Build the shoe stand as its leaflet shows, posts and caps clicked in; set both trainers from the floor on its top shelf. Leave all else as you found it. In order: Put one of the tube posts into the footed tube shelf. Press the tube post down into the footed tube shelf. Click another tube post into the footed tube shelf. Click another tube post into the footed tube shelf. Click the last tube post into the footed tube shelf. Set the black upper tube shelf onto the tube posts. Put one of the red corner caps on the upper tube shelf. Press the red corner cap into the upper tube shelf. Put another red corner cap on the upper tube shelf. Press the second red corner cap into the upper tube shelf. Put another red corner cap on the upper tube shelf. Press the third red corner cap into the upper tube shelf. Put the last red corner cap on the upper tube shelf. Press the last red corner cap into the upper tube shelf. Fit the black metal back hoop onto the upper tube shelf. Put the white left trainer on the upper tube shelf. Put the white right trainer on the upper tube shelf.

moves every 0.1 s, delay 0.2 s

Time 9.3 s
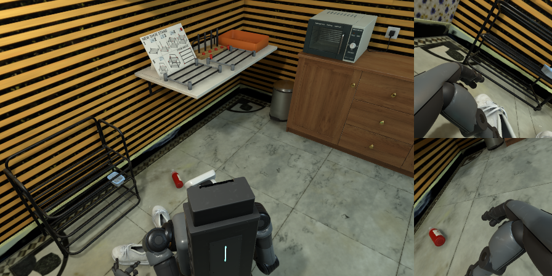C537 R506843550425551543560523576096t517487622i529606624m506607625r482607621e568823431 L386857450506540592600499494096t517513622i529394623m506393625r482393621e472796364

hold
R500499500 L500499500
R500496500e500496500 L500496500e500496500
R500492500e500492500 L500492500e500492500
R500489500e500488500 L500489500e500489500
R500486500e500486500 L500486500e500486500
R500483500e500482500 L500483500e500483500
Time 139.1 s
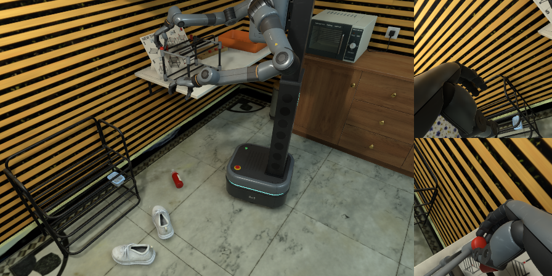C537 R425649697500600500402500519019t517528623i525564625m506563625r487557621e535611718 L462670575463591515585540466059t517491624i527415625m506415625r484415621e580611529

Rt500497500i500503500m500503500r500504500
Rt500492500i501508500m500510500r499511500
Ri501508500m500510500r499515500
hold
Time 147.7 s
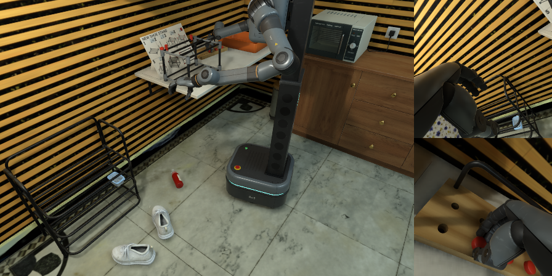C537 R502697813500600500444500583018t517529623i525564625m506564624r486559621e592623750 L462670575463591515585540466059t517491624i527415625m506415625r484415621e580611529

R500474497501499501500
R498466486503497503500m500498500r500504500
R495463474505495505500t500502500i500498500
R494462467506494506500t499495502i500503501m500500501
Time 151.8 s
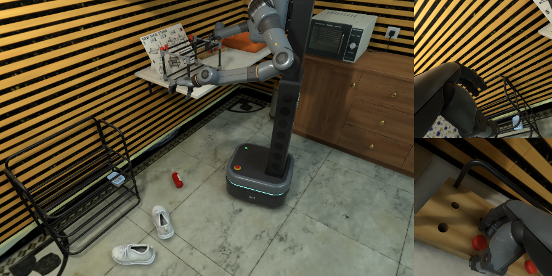C537 R502698813500600500444500583044t517516623i526578625m506577625r485577621e592625749 L462670575463591515585540466059t517491624i527415625m506415625r484415621e580611529

Rt500503500i499493500m500495500r500496500
R500501499t500502500i499494499m500496500r500496500
Rm500499499r501494500
Rt501506498i500494498m500499499
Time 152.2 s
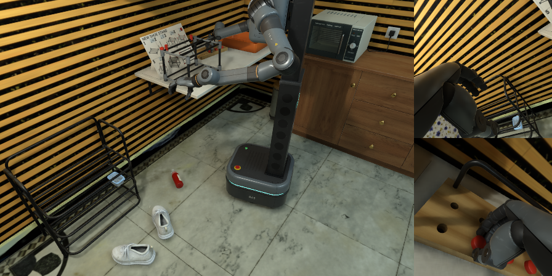C537 R502697813500600500445500583020t516528624i525566626m506564625r486564621e592625749 L462670575463591515585540466059t517491624i527415625m506415625r484415621e580611529

Rt502511497i499492498m500498499
Rr500499500
Rt501510497i499491498m500496499r500499500
hold
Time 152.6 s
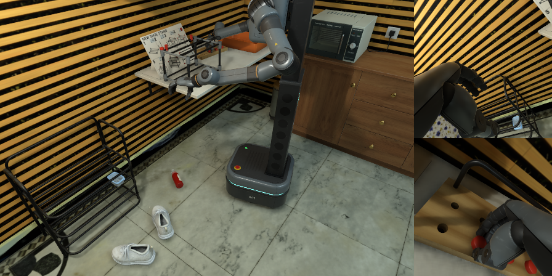C537 R502697813500600500445500583018t517529623i525565625m506563624r486558621e592625749 L462670575463591515585540466059t517491624i527415625m506415625r484415621e580611529

hold
R500488499e506494506
R499474496501499500500e512490509
R497464487503497503500
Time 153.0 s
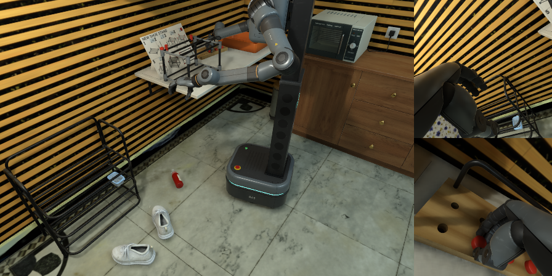C537 R502697813500600500445500583018t516530623i525565625m506563624r487557621e592625749 L462670575463591515585540466059t517491624i527415625m506415625r484415621e580611529

R495463475505495505500t502507498i500494498m500498499
R494462467506494506500
R493462465506493506500t502509498i499493498
R493463465507493506500t501511498i499492498m500498499
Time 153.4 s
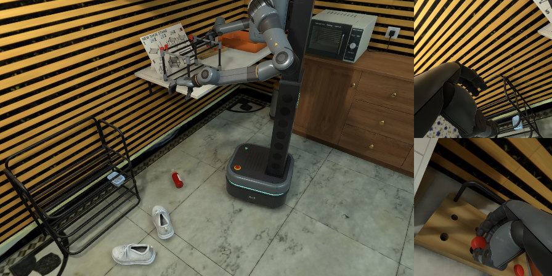C537 R501684807496600504441494581018t516529623i525564625m506562624r487557621e601621752 L462670575463591515585540466059t517491624i527415625m506415625r484415621e580611529

R492463464507493507500
R492462464506493507500e516495500
R493463464506492507500t502511497m500497499
R493464464507492507500
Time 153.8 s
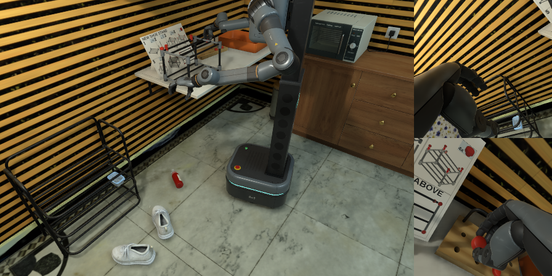C537 R498668791485598514434480573018t516529623i525564625m506563624r487557621e611621751 L462670575463591515585540466059t517491624i527415625m506415625r484415621e580611529

R493464464507493506500
R492466463506493505500
R491469461505492505500e499499501
R490474457503492503500t502508498i499492498e494499502
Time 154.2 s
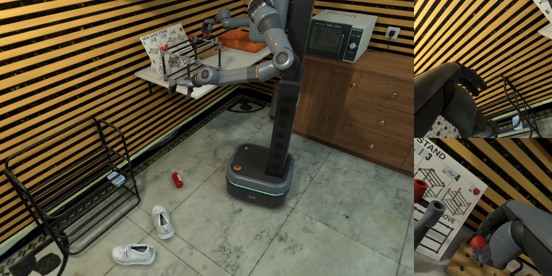C537 R494651775473594521429466562017t516530623i525565625m506563624r487557621e615620750 L462670575463591515585540466059t517491624i527415625m506415625r484415621e580611529

R489478455502492501500t502507498i499493498e488501502
R489484453501492499500m500498499e482504502
R488489452500492497500t501509498e477506501
R487494451498492495500t501510498i499492498e472507500
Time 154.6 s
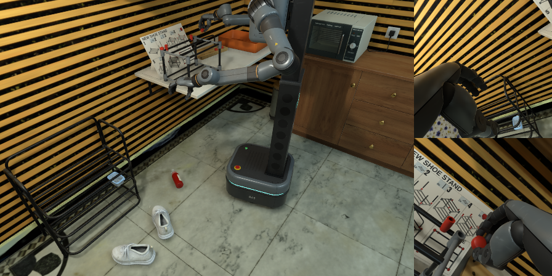C537 R490639757466591523425459551018t517529623i525565625m506562624r487557621e613620751 L462670575463591515585540466059t517491624i527415625m506415625r484415621e580611529

R487498450497492494500t501511498m500497500e468508498
R487500450497493494500t502511497e465510495
R487500450497493493500m500497499e463509493
R487500450497492493500
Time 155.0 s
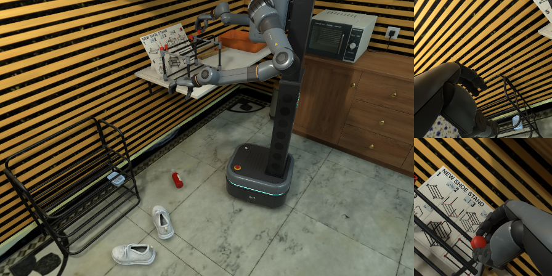C537 R485636735470594518417465543018t516529623i525564625m506563624r487557621e601623751 L462670575463591515585540466059t517491624i527415625m506415625r484415621e580611529

R487500450497492493500
R488501450497493493500
R488500450497493493500
R487500450497492493500
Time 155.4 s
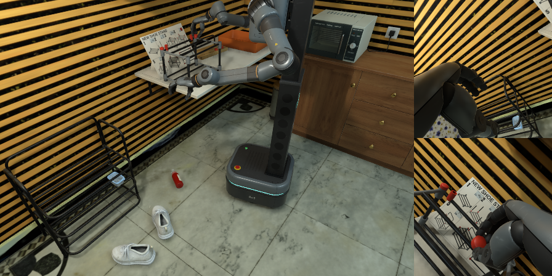C537 R480637713478597512409476534017t517530623i525565625m506562624r487557621e584627746 L462670575463591515585540466059t517491624i527415625m506415625r484415621e580611529

R487500450497492493500e462500479
R488501450497493493500e463498478
R488501450497493493500
R487500450497493494500
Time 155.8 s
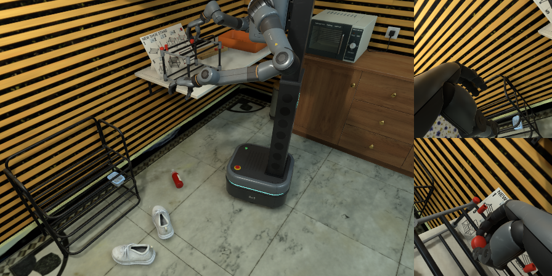C537 R474637690488599506404487524017t517530623i525565625m506562624r487557621e567629737 L462670575463591515585540466059t517491624i527415625m506415625r484415621e580611529

R488502452497493494500
R492510467497495496500t501509498
R496517483498497498500t501510497
R499513495
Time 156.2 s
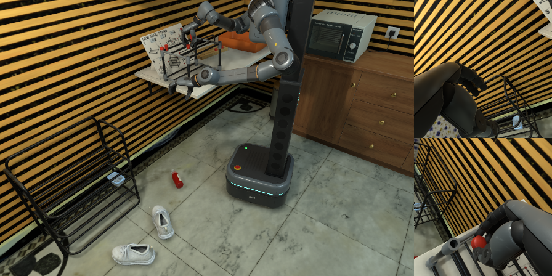C537 R469638668498600501401498515017t517530623i525565625m506562624r487557621e552627724 L462670575463591515585540466059t517491624i527415625m506415625r484415621e580611529

Rt501507498i500493498m500498499
hold
hold
R501503499
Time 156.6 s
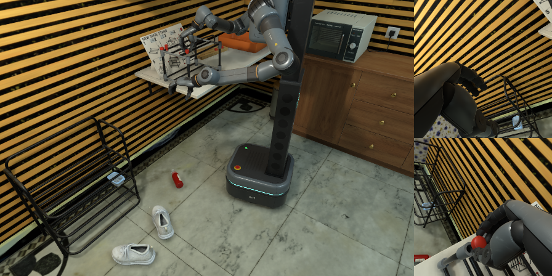C537 R468643664500600500401500512018t516529623i525564625m506562624r487557621e551628722 L462670575463591515585540466059t517491624i527415625m506415625r484415621e580611529

R501506499
R501507500
R501507500
R500507500
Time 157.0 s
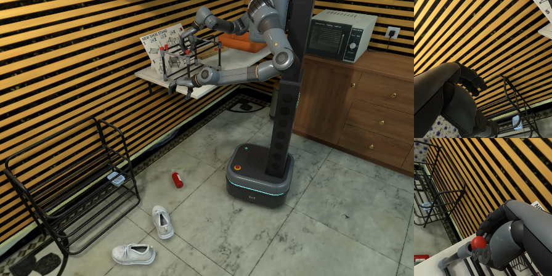C537 R469644663500600500401500512018t516529623i525564625m506562624r487557621e552629722 L462670575463591515585540466059t517491624i527415625m506415625r484415621e580611529

R500507500
R500507500
R500507500
hold
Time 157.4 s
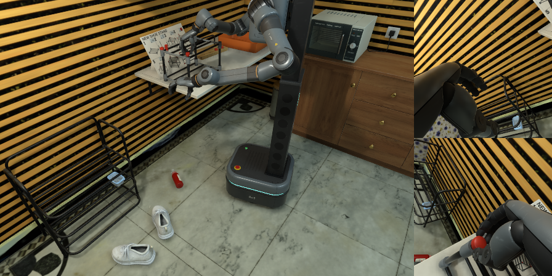C537 R469647663500600500401500512018t516529623i525564625m506562624r487557621e553629722 L462670575463591515585540466059t517491624i527415625m506415625r484415621e580611529

hold
hold
Rt501504499i500497499m500499500
Rt501500500i500499500m500499500
Rt500499500i500501500m500501500r500501500
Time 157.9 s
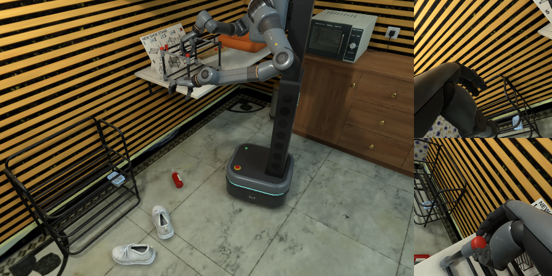C537 R469649663500600500401500512018t516529623i525564625m506562624r487557621e554630722 L462670575463591515585540466059t517491624i527415625m506415625r484415621e580611529

Rt500498500i500502500m500502500r500502500
Rt500498500i500502500m500503500r500503500
Rt500497500i500503500m500503500r500504500
Rt500492500i501509500m500509500r499512500
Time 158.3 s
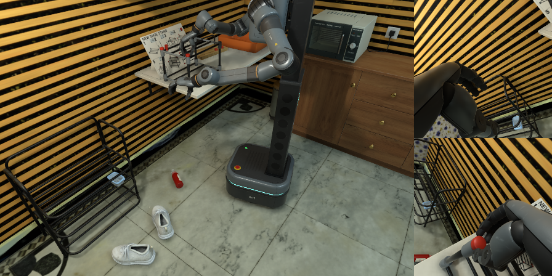C537 R469649663500600500401500512021t516527623i525566625m506563624r486558621e554630722 L462670575463591515585540466059t517491624i527415625m506415625r484415621e580611529

Rm500510500r499515500
hold
Ri500502499
hold
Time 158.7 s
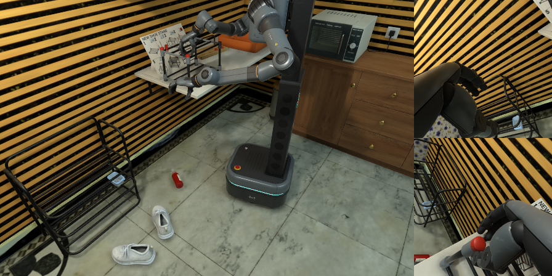C537 R469649663500600500401500512035t516521623i526573625m506572624r485569621e554630722 L462670575463591515585540466059t517491624i527415625m506415625r484415621e580611529

hold
R500495500
R500485500e494494502
R497482501501500504500
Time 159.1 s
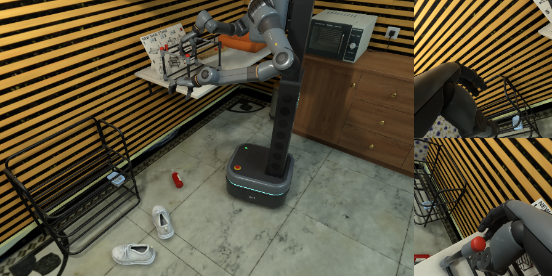C537 R469649663500600500401500512040t516518623i526575624m506575624r485575621e554630722 L462670575463591515585540466059t517491624i527415625m506415625r484415621e580611529

R492487502502500509500
R489494502502500512500
R489498502501500512500
R492503502501500510500
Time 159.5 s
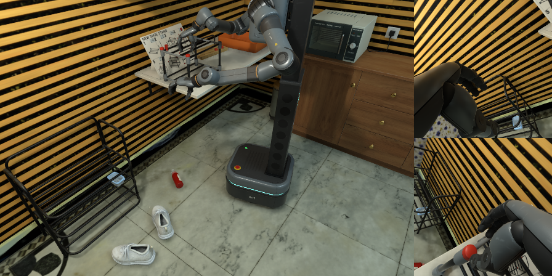C537 R466643664491600502401491512040t516518623i526575624m506575624r485575621e552628723 L462670575463591515585540466059t517491624i527415625m506415625r484415621e580611529

R496510502
R499513501
R500513501
R500517502500500500500
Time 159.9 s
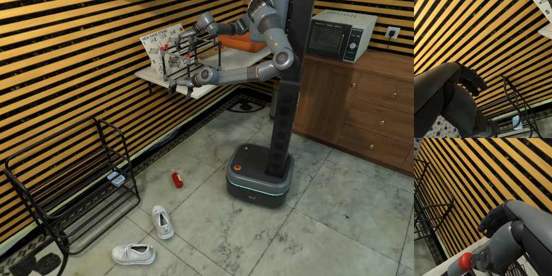C537 R463645665480598503403479511040t516519623i526575624m506575624r485575621e555629725 L462670575463591515585540466059t517491624i527415625m506415625r484415621e580611529

R500522503t501497501
R499523503t500493502
Rt500491503
Rt500488503
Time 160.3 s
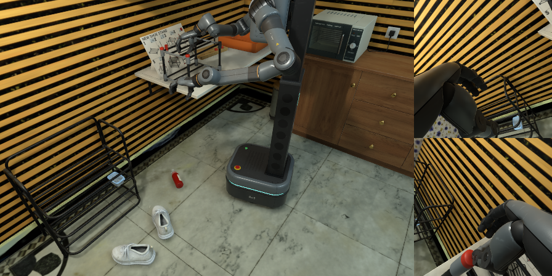C537 R464646664478598502403478511033t517526621i526575624m506575624r485575621e556630725 L463669574462591516585541466059t517491624i527415625m506415625r484415621e580611529

Rt500485504
Rt500483504
R496514502t500478503i500503500m500503500r500503500
R496500502t500476502e497497501
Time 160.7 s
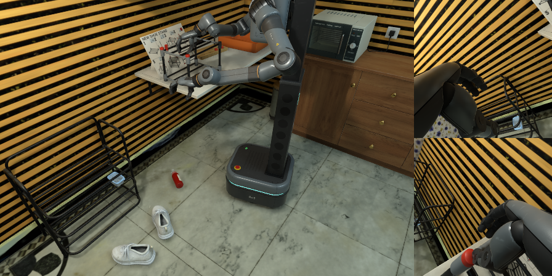C537 R464646664479598501403479511032t517527622i526575624m506575624r485575621e556630725 L463669575462591516585541466059t517491624i527415625m506415625r484415621e580611529

R499489508501502501500t500475501e498495505
R506480520501504503500t500479500
R514480533502506504500t500502500
R518490542502507505500t500511500
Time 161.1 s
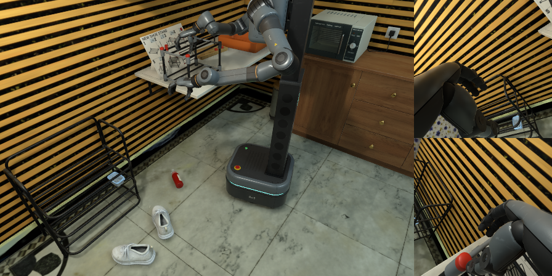C537 R463643667479598503403479513057t517505624i526578624m506578625r485578621e555629726 L462670575463592515585540466059t517491624i527415625m506415625r484415621e580611529

R517498548502508505500t499513499
R516501550502508504500e534498526
R516501549502508504500e535496526
R517500548502508505500t500501500e536495522
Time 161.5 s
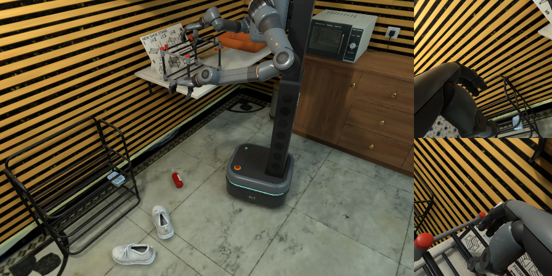C537 R470638686473596508407472523048t517513624i526578624m506578625r485578621e566629735 L463669575463591515585541466059t517491624i527415625m506415625r484415621e580611529

R518500548502508505500e538494519
R518500549502509504500e538492517
R517501549502509504500e537491515
R516502548502508505500e537489513
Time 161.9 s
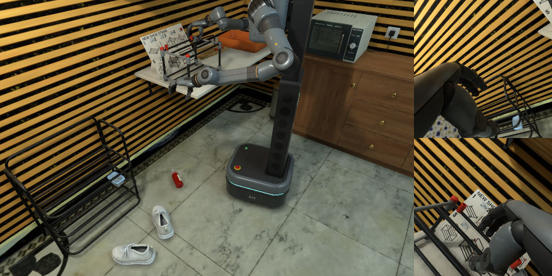C537 R477638708467593514413464533046t517515623i526578624m506578625r485578621e582627745 L462670575463591515585540466059t517491624i527415625m506415625r484415621e580611529

R516502548502508504500e537488511
R517504549501508503500e535487508
R517507549500509502500e532486507
R516509548500509501500e528487505
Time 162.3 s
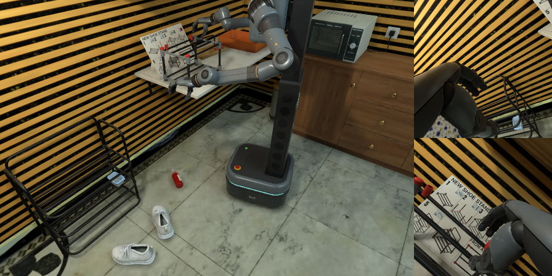C537 R484639730463591520420458543046t517515623i526578624m506578625r485578621e599622751 L462670575463591515585540466059t517491624i527415625m506415625r484415621e580611529

R515512547499508500500e524488503
R515516547498508498500e521488503
R515518546496509497500e516489502
R514520545495509496500e512491502
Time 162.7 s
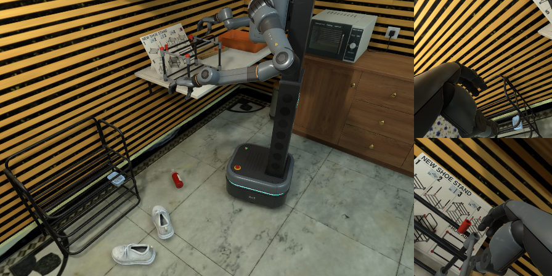C537 R491643751466591523426458553046t517515623i526578624m506578625r485578621e612616754 L462670575463591515585540466059t517491624i527415625m506415625r484415621e580611529

R514522544495508495500e508492502
R514524544495508495500e506493502
R514524544495508495500
R514523544495508494500
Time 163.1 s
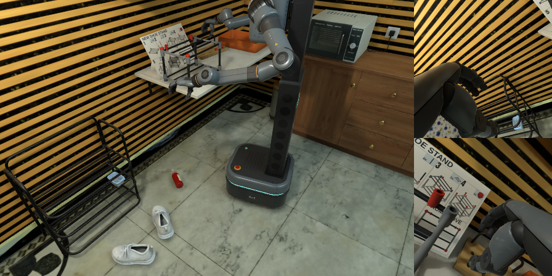C537 R498653771474595520431468565046t517515623i526578624m506578625r485578621e617612755 L462670575463591515585540466059t517491624i527415625m506415625r484415621e580611529

R514523544494508495500
R514523544494508495500
R514523544495508495500e491496505
R513523544495508495500
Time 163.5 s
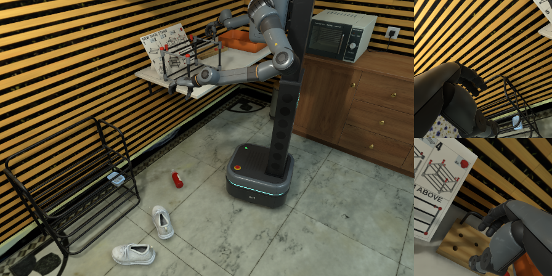C537 R504663790484598513438479575046t517515623i526578624m506578625r485578621e618610756 L462670575463591515585540466059t517491624i527415625m506415625r484415621e580611529

R513524544495508494500
R513524543495508494500
R514524542495507495500
R513525539495507496500
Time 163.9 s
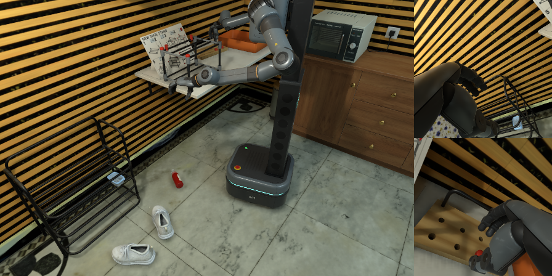C537 R510674810494600507446491584046t517515623i526578624m506578625r485578621e613609758 L462670575463591515585540466059t517491624i527415625m506415625r484415621e580611529

R509527529496505497500
R504527514499503498500
R501521503
R500509499
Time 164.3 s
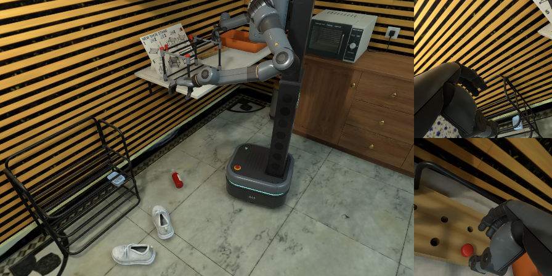C537 R515685825500600500453500589046t517515623i526578624m506578625r485578621e603612758 L462670575463591515585540466059t517491624i527415625m506415625r484415621e580611529

hold
hold
hold
R500510500
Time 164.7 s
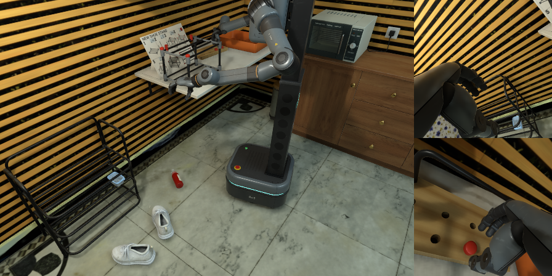C537 R515689825500600500454500589046t517515623i526578624m506578625r485578621e601615756 L462670575463591515585540466059t517491624i527415625m506415625r484415621e580611529

R500519499499500500500
R500520499
R499516500
R500510500
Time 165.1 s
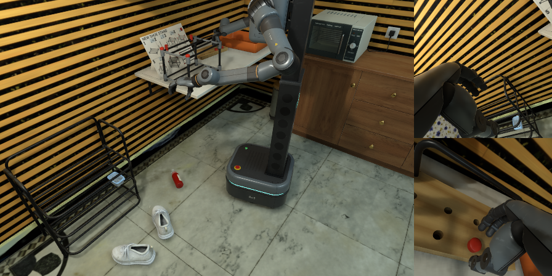C537 R515694824500600499454500589046t517515623i526578624m506578625r485578621e599617755 L462670575463591515585540466059t517491624i527415625m506415625r484415621e580611529

hold
hold
hold
hold
Rt500505500i500495500m500495500r500495500
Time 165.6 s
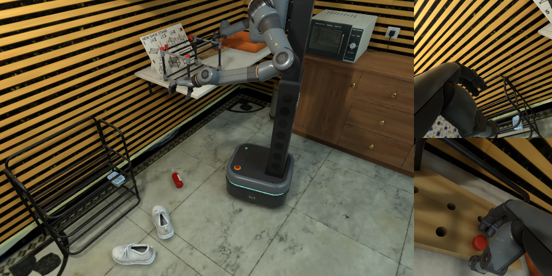C537 R515697825500600500454500589046t517515623i526578624m506578624r485578621e597619754 L462670575463591515585540466059t517491624i527415625m506415625r484415621e580611529

Rt500511500i499490500m500489500r501489500
Rt500512500i499489500m500488500r501488500
Rt500511500i499489500m500488500r501489500
Rt500508500i500496500m500495500r500495500
Rt500499500i500501500r500496500
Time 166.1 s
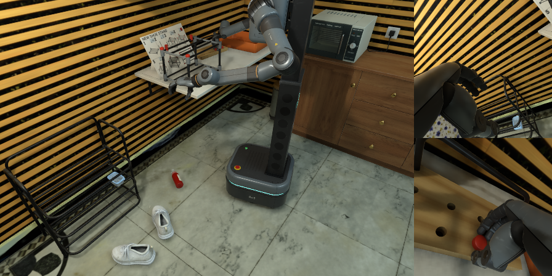C537 R515697825500600500454500589026t517526624i525568624m506567625r486567621e597619754 L462670575463591515585540466059t517491624i527415625m506415625r484415621e580611529

Rt501501499i500499499m500500499
Rt501505498i500495499m500498499r500498500
Ri500496499
Ri500496499r500498500
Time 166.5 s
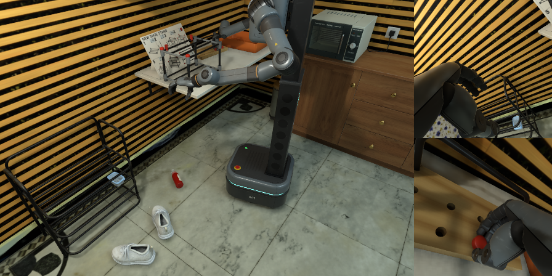C537 R515697825500600500454500589021t517528623i525567624m506565624r486562621e597619754 L462670575463591515585540466059t517491624i527415625m506415625r484415621e580611529

Rt500505499i500495499m500497499
hold
Rt500506499
R500494499i500495499m500497499
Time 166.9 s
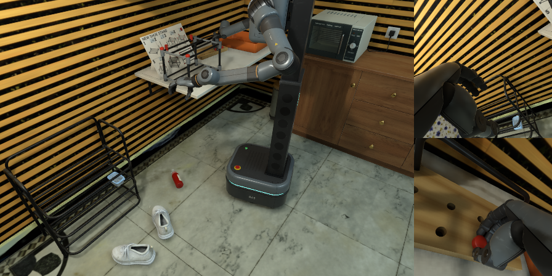C537 R515697825500600500454500589019t517530623i525566624m506564624r486560621e597619754 L462670575463591515585540466059t517491624i527415625m506415625r484415621e580611529

R500482499t501507498r500499500
R498469495502499501500i500494499m500496499e517485508
R493461486505497504500t501508498
R489458480507495505500
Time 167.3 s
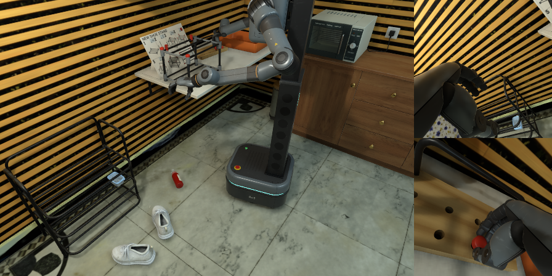C537 R515692824500600500454500589018t517530623i525565624m506564624r486559621e599617755 L462670575463591515585540466059t517491624i527415625m506415625r484415621e580611529

R487458476508495506500t501510498i499493498m500496499
R485458475509494507500
R485458475509494506500r500499500
R485458475509494506500e513490502
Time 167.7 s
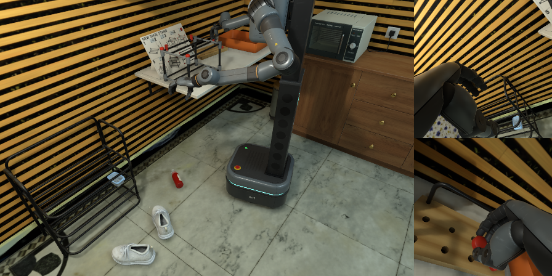C537 R510674815491599511448486584018t517530623i525565625m506563625r486559621e609612757 L462670575463591515585540466059t517491624i527415625m506415625r484415621e580611529

R486458475509494507500e511491502
R486459475508494506500e508493501
R485460474507494505500e504495501
R482463471506494504500e498494503
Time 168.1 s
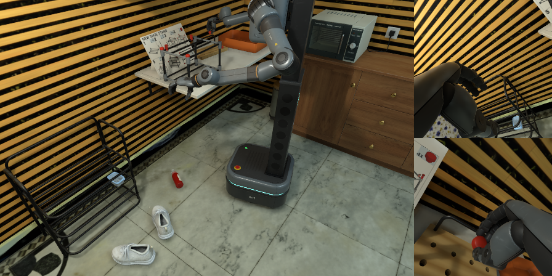C537 R503655804480595524443469576018t517530623i525565625m506563625r486558621e616608757 L462670575463591515585540466059t517491624i527415625m506415625r484415621e580611529

R479470467502494501500e491493506
R476477464498494497500
R474484461494493493500
R472491461491493490500
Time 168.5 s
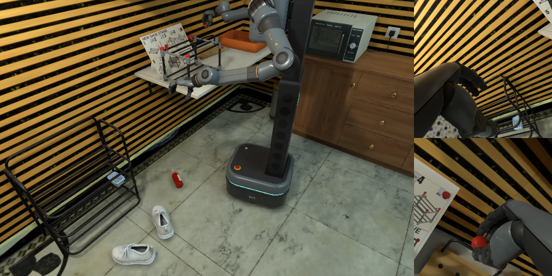C537 R495641791475593527438463569018t517530623i525565625m506563625r486558621e615605759 L462670575463591515585540466059t517491624i527415625m506415625r484415621e580611529

R473498462489494488500
R474501463488495488500
R475502465488495488500
R480506472490496490500
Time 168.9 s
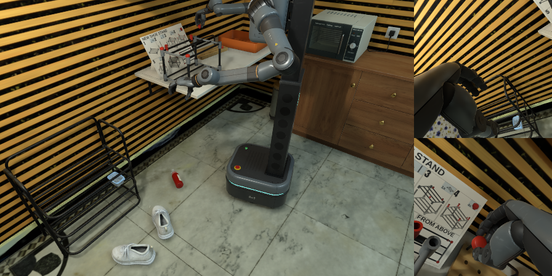C537 R484638773488598512427482566018t517530623i525565625m506563625r486558621e600605761 L462670575463591515585540466059t517491624i527415625m506415625r484415621e580611529

R488515483494497494500
R495516492
R499508498
R501502500500500500500
